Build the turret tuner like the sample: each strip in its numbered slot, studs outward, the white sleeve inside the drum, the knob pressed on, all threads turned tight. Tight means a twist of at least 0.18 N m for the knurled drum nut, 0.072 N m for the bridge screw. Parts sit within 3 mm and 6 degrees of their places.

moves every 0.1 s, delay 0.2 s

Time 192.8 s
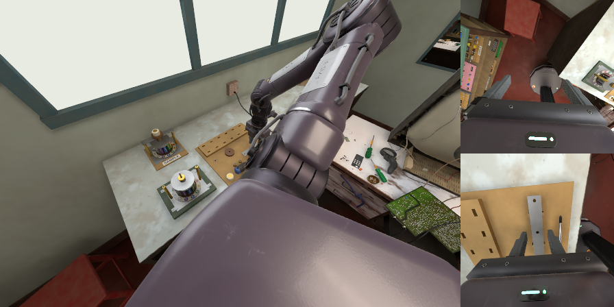C550 R535646383500600500564500423042e564520340 L386573240500600500544500590110e426497175 E437550

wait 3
R500499499
hold
hold
R500504498
R500508498
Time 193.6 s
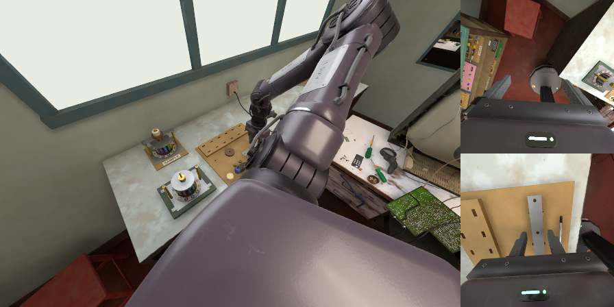C550 R535646384500600500564500423042e564521340 L386573240500600500544500590110e426497175 E437550

R501509498
R501508498
R500505498
R500501499501500500475
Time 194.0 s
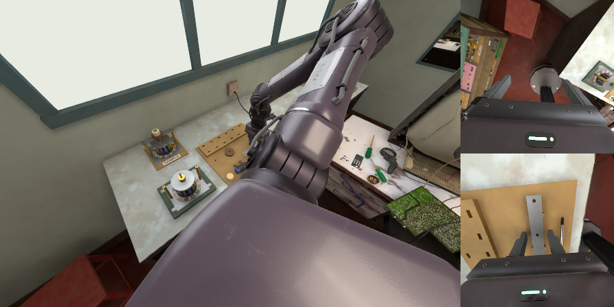C550 R535649383500600500564500423042e564522341 L386573240500600500544500590110e426497175 E437550

hold
hold
hold
hold
hold
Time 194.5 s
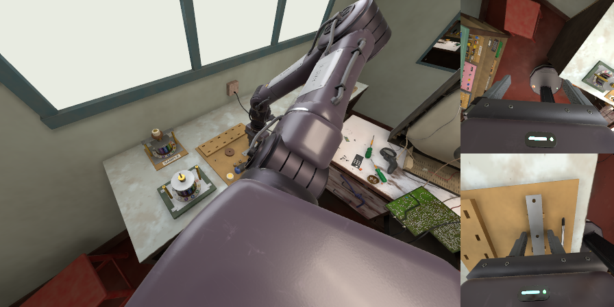C550 R535650383500600500564500423042e564523342 L386573240500600500544500590110e426497175 E437550

hold
hold
hold
hold
hold
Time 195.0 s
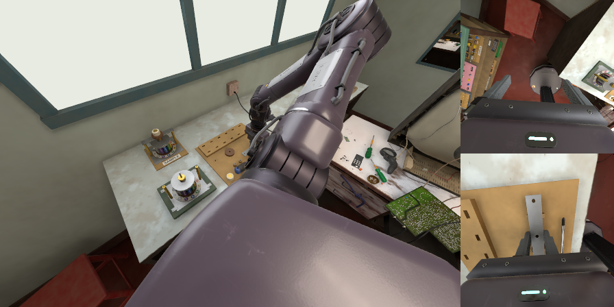C550 R535650383500600500564500423025e564523342 L386573240500600500544500590110e426497175 E437550

R501496499
R500491498
R496482495
R490474491
R479470484
R468471475
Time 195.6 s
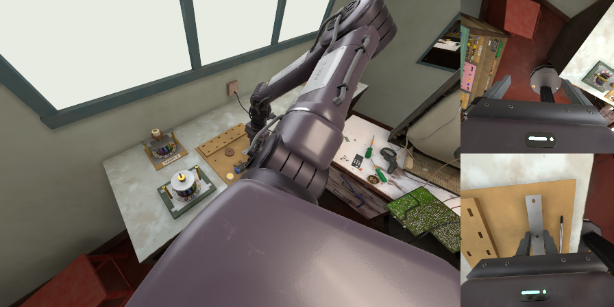C550 R534647383500600500564500423025e564521340 L386573240500600500544500590110e426497175 E437550

R459474469
R454477465
R453478463
R452479463
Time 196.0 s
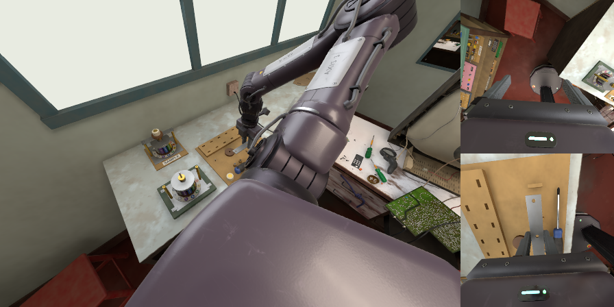C550 R521634373500600501564501423025e565515336 L386573240500600500544500590110e426497176 E437550

R452479463
R453479464499500500500
R459481468e481526524
R465483473e476514519
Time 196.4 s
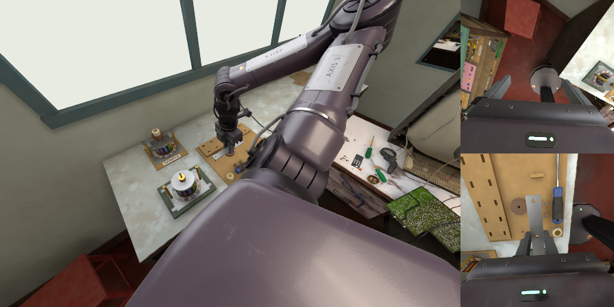C550 R500625357500600501564501423025e563520341 L386573241500600500544500590110e426497176 E437550

R466484474e469494513
R464483473e461480507
R461482471e456472501
R459483469e452469496
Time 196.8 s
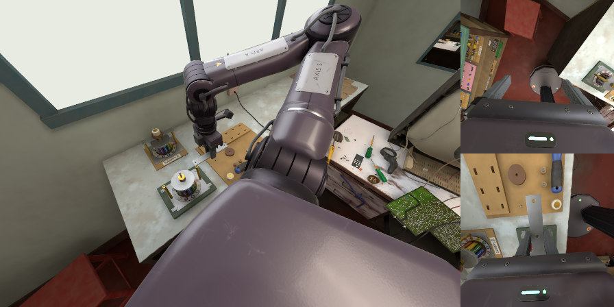C550 R483618345501600500564500423025e553524348 L386573241500600500544500590110e426497175 E437550

R458484468
R463492472
R473504479
R485514488
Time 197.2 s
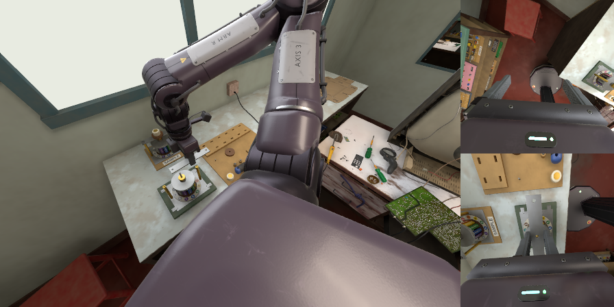C550 R466611332501600500564500423025e533512347 L386573241500600500544500590110e426497176 E437550

R494518496
R499516500
R501509500
R501503499
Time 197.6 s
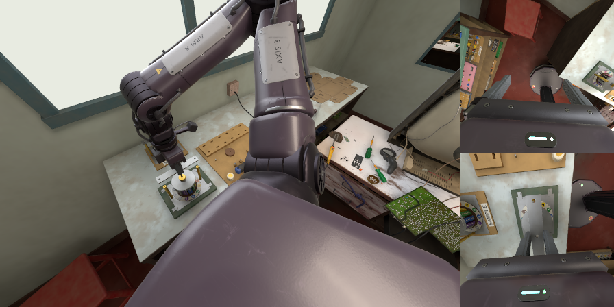C550 R459615327501600500564500423025e521510346 L386573241500600500544500590110e427497176 E437550

hold
hold
hold
R501501499
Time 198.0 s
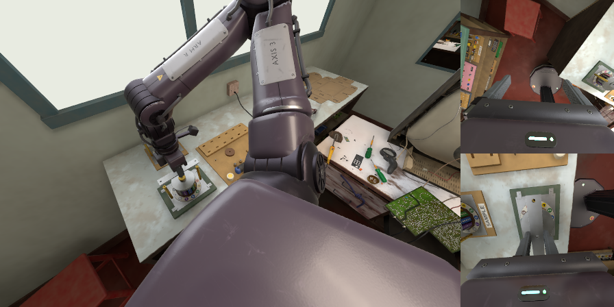C550 R458619326500600500564500423025e520511347 L386573241500600500544500590110e427497176 E437550

R501503499
R501503499
R500503499
R501503499
R501502499
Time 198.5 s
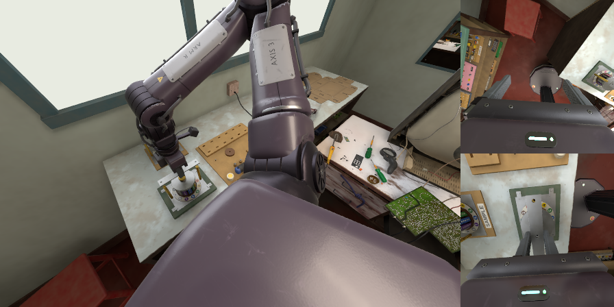C550 R458620326500600500564500423025e519511347 L386573241500600500544500590110e426497176 E437550

R501501499
hold
hold
hold
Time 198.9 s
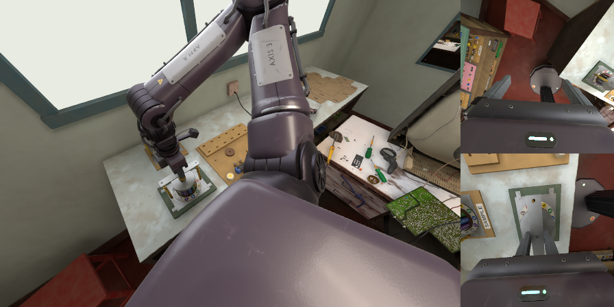C550 R458622326500600500564500423025e519512347 L386573241500600500544500590110e426497176 E437550

R500502499
R500505499
R501508499
R501509499
R501506500
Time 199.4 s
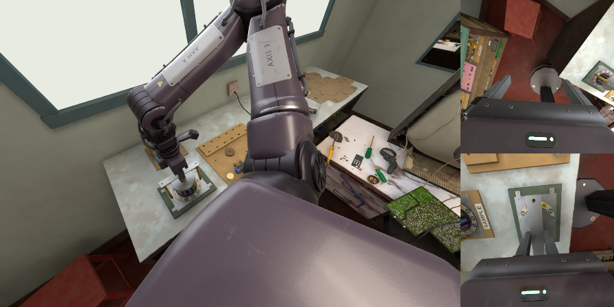C550 R458623326500600500564500423025e518512347 L386573241500600500544500590110e426497176 E437550

R501503500
hold
hold
hold
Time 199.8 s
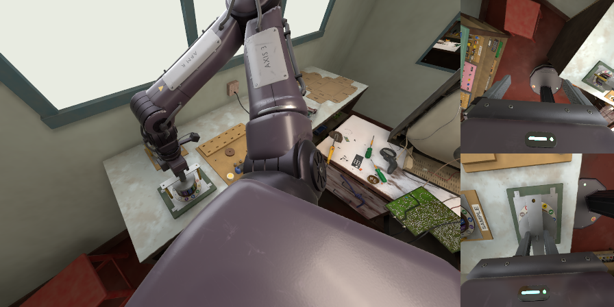C550 R458626326500600500564500423025e516513348 L386573241500600500544500590110e426497176 E437550

hold
R501500499
R501501499
R501501499
R501501499
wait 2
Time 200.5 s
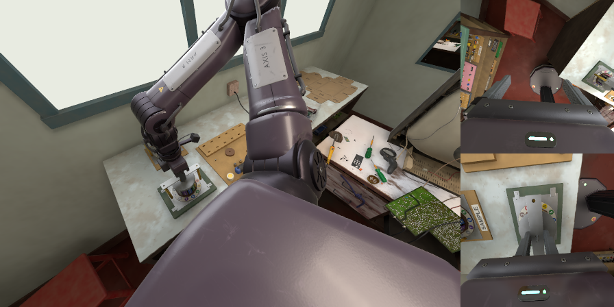C550 R458627326500600500564500423025e516514348 L386573241500600500544500590110e427497176 E437550

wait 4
R501500499
hold
hold
R501500499500500500510
R501500499500500500508
hold
hold
R501496499
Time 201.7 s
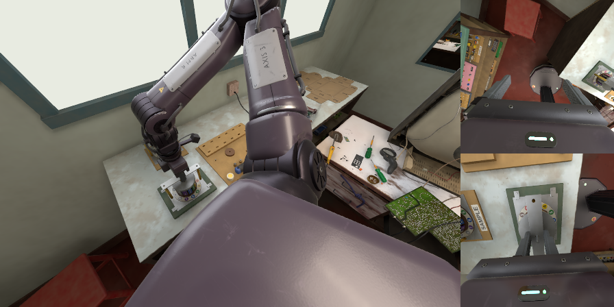C550 R458627326500600500564500423028e516514348 L386573241500600500544500590110e426497176 E437550

R501490499
R503481500500499500500
R507473503500496500500
R517475509500489500481
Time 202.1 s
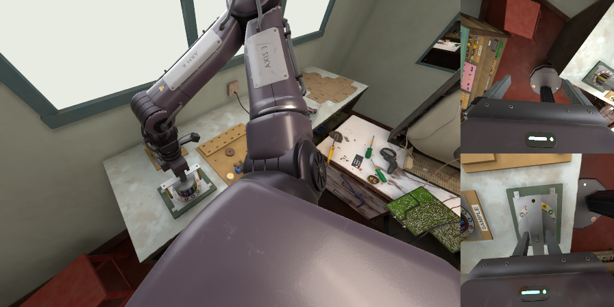C550 R459625326500600500564500423033e517513348 L386573241500600500544500590110e427497176 E437550

R529485517501479500500
R539499523500469500500
R545510527500461500500
R546515528501457500500
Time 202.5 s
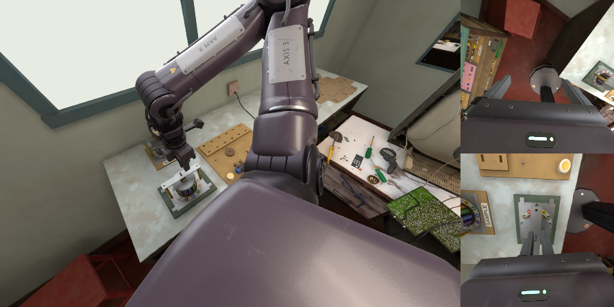C550 R466616331500600500577500436014e531512348 L386573241500600500544500590110e427497176 E437550

R544516526501457500500e539511492
R543515524501458499500e529494484
R544515526501456499500e520482480
R547516527501454500500e513477478
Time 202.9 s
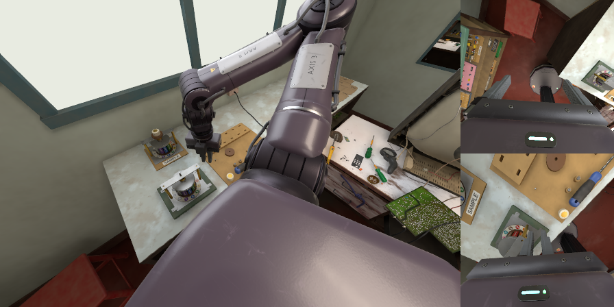C550 R484622342499600499600501492014e551520346 L386573241500600500544500590110e426497175 E437550

R548517527501454500500e507478481
R547518527500455500500e501484487
R538521522500462500500
R528524516501472500500
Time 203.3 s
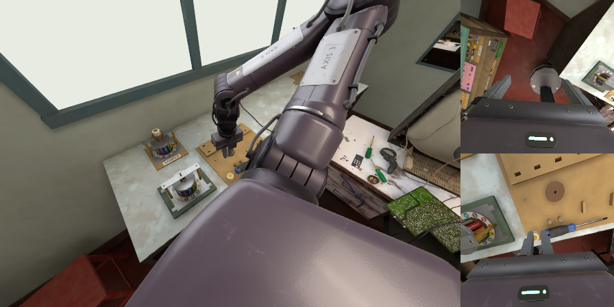C550 R504629355500600500583500556014e559511337 L386573241500600500544500590110e426497176 E437550

R515525508501484500500
R506524502500493500500
R502519499
R501512498
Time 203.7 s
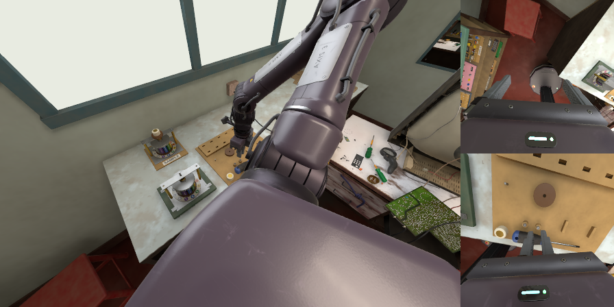C550 R516638362500600500553500585014e557511338 L386573241500600500544500590110e426497176 E437550

R500505498
hold
hold
hold
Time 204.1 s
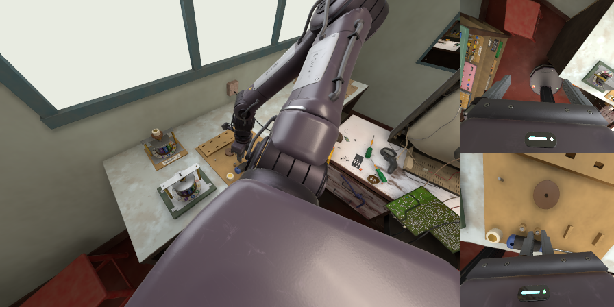C550 R516646363500600499550501586014e556515342 L386573240500600500544500590110e426497175 E437550

hold
hold
R500498499
hold
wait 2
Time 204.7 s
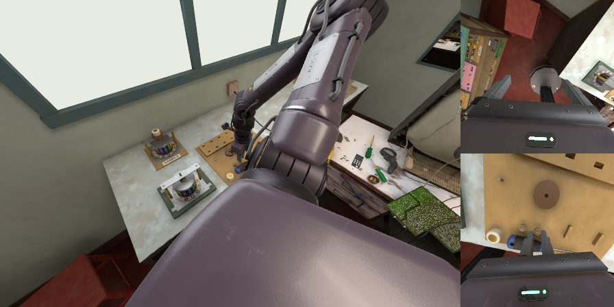C550 R516646363500600500550501586014e556515342 L386573241500600500544500590110e426497176 E437550

R501502499
R501505499501500500500
R501507499
R501506499
R501503499
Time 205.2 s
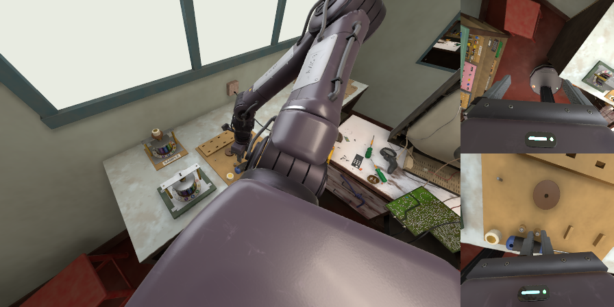C550 R516647363500600500550500586014e556516342 L386573241500600500544500590110e426497176 E437550

R501500499500500500486
hold
hold
hold
hold
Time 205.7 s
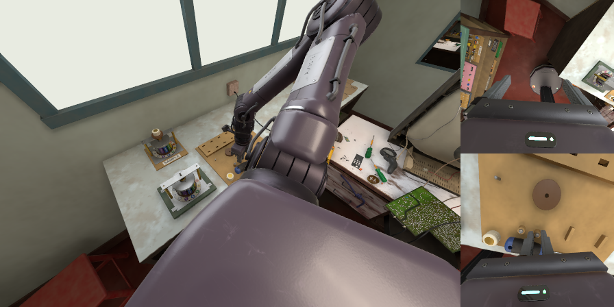C550 R516649363500600500550500586014e556517343 L386573241500600500544500590110e426497176 E437550

R500500498
hold
R500497498
R500493498
